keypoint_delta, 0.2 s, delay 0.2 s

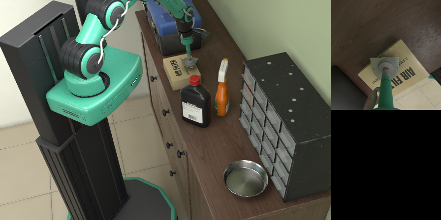R 21 1113 1422, 7 99 9, -37 11 -92, 0. Camera 1185, -6 70 71, 100 8 0

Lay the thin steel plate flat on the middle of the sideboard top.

R576514492508499496504499498
